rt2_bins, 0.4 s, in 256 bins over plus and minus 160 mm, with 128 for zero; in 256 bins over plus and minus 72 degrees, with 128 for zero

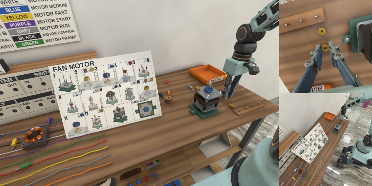R 408 -319 53, 0 0 -100, -3 100 0, 19. Base. Camera 16 244 489, 77 -24 -59, -33 -94 -6

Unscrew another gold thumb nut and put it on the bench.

0 129 127 109 128 128 127 192 128 128 128
